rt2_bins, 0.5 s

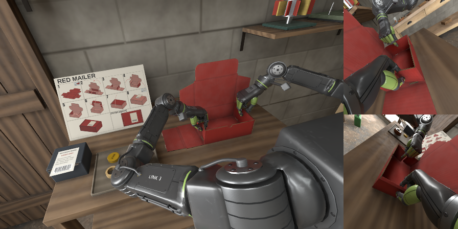R 480 -109 904, 1 4 -100, 14 99 4, 0, tips 16 39 122, 17 57 124, 7 44 65, -10 42 58, -21 41 53. L 473 100 883, -8 -26 -96, -15 96 -25, 0, tips 14 -41 122, 17 -53 124, 7 -45 62, -10 -43 56, -22 -42 51. Base. Camera -64 351 1379, 80 -17 -57, -26 -96 -8

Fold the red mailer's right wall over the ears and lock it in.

0 128 125 129 195 119 127 255 129 131 126 130 123 124 128 128 128 128 129 127 128 129 127 128 128 128 128 128 128 255 128 128 128 128 128 128 128 128 128 128 128 128 128 128 128 128 128 128
